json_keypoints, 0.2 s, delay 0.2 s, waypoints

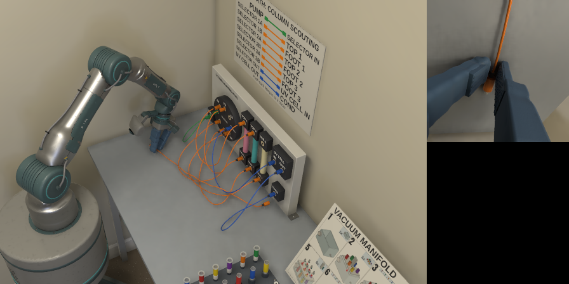R 514 160 11, -34 -2 -94, -94 -6 34, 13. Base. Camera -201 -1169 1451, 44 58 -69, 79 -61 0
{"arm": {"points": [555.5, 162.5, 124.1, 529.7, 161.3, 5.8, 499.3, 159.3, 16.9]}, "base": [0.0, 0.0, 0.000]}

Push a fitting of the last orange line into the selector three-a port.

{"arm": {"points": [555.1, 162.2, 125.2, 527.3, 161.0, 7.7, 500.9, 159.2, 17.3]}, "base": [0.2, 0.9, 0.000]}
